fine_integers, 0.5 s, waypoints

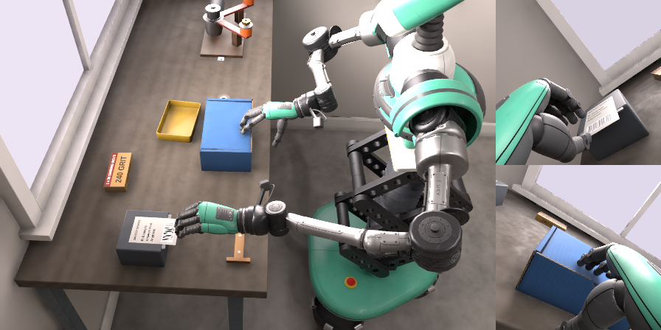R 447 31 921, 45 14 -88, 89 -4 45, 92, tips 15 -6 124, 21 100 125, 4 102 125, -13 100 121, -27 98 106. L 607 388 961, 67 -1 -74, -74 2 -67, 20, tips 15 -31 123, 21 -66 125, 4 -66 125, -13 -68 122, -27 -70 109. Base. Camera 444 1022 1905, 3 -66 -75, -100 -5 1
44750,3147,92100,20230,20036,6355,9189,1504,-589,12434,2131,9959,12549,402,10242,12474,-1267,9988,12132,-2743,9779,10573,60746,38800,96144,-17772,18123,-6905,1988,1522,-3125,12344,2074,-6636,12484,401,-6591,12488,-1279,-6774,12189,-2734,-7020,10928,0,0,0

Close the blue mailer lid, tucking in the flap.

44647,2861,94709,19528,21014,6415,6605,1510,786,12446,2126,8609,12561,438,8729,12508,-1263,8423,12131,-2752,8179,10919,61923,38394,94615,-17846,18030,-6861,2607,1513,-2641,12444,2074,-6755,12496,401,-6756,12497,-1281,-6771,12192,-2735,-7006,10926,0,-2,2
